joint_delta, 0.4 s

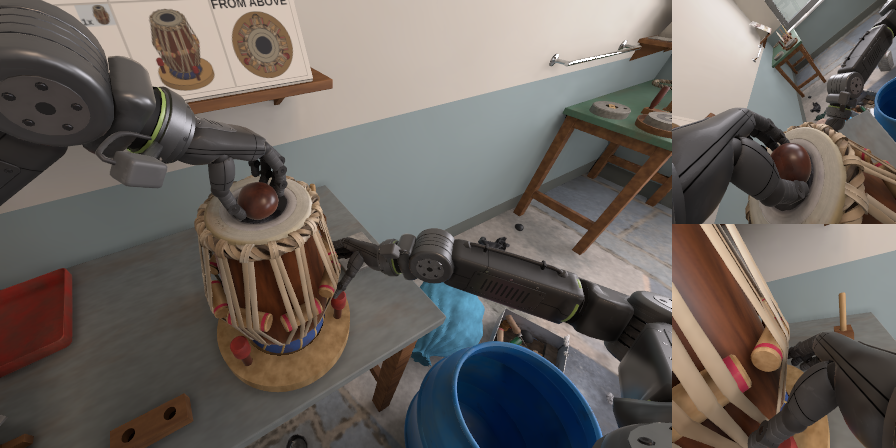R joints 36 59 -53 120 68 -29 61, 466 -85 848, -11 81 -57, 99 14 1, 81, tips 13 -11 103, 18 89 104, 3 90 105, -10 90 102, -24 88 85. L joints 89 35 -57 118 87 -78 25, 427 4 1073, 7 -12 -99, -50 86 -14, 43, tips 14 -12 105, 18 -66 105, 3 -68 105, -11 -61 102, -23 -62 92. Torso joints 615. Base. Head -14 43. Camera 134 -21 1290, 71 -18 -68, -24 -97 0

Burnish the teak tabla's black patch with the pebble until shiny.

R500499500500498499502500t500500500i500500500m500500500r500500500l500499501 L489536516535515501497485t501468490i499518497m501511498r500504499l500500500 B500500500
